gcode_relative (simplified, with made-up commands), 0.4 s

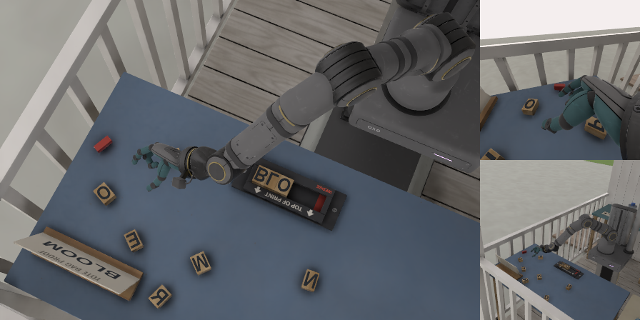R 470 -456 78, 60 -43 -67, -58 -82 1, 37, tips 13 6 105, 13 73 106, 6 37 62. Base. Camera 719 -105 1301, -28 -14 -95, -42 91 -1

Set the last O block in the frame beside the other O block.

G91 G1 X13.2 Y-34.3 Z-16.0 A0.1 B0.3 C7.0 S36.5
